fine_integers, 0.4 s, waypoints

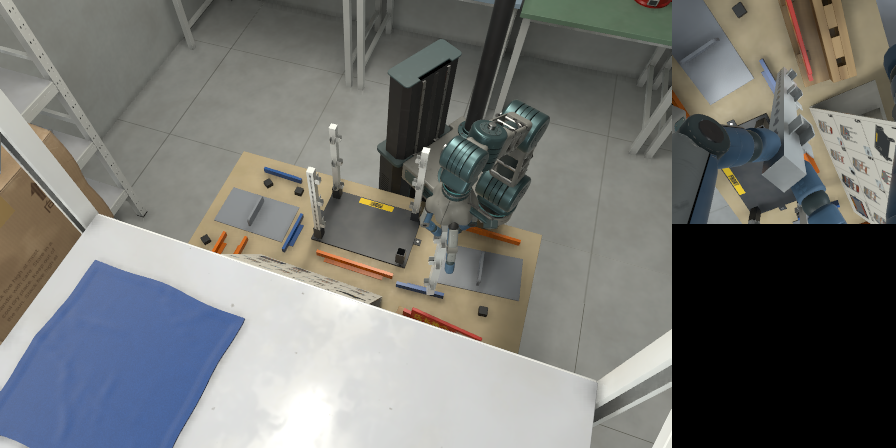R 267 -336 446, 1 0 -100, -63 -77 0, 13, tips 0 -17 156, 97 0 156, 0 16 157, -108 0 151. Base. Camera 626 -888 1481, -44 30 -85, 62 78 -4
26728,-33638,44568,-29569,10563,-82,1345,0,-1682,15601,9747,0,15568,0,1563,15660,-10850,0,15062,0,0,0

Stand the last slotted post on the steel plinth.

21835,-32680,44584,-25570,18253,-10,31,0,248,14503,9710,0,15585,0,-1321,13656,-10881,0,15035,-74,-2,-6
